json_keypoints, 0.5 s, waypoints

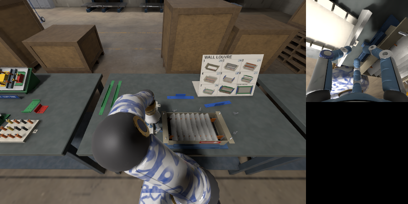R 373 140 925, 0 -17 -99, 0 -99 17, 33, tips 0 -24 147, 21 12 146, -21 12 146. Base. Head 0 49. Camera 18 152 1547, 66 0 -75, 0 -100 0
{"arm": {"points": [372.7, 160.5, 1043.5, 372.5, 166.2, 920.8, 372.7, 114.3, 929.7], "thumb": [0.0, -24.2, 146.5], "index": [20.9, 12.2, 146.4], "middle": [-21.2, 12.4, 146.1]}, "base": [0.0, 0.0, 0.000], "head": [0.002, 0.850]}

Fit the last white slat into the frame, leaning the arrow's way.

{"arm": {"points": [371.5, 178.0, 1010.8, 371.9, 180.7, 887.9, 371.7, 128.6, 898.3], "thumb": [0.0, -24.3, 146.6], "index": [20.9, 12.5, 146.3], "middle": [-21.0, 12.4, 146.1]}, "base": [0.0, 0.1, 0.000]}
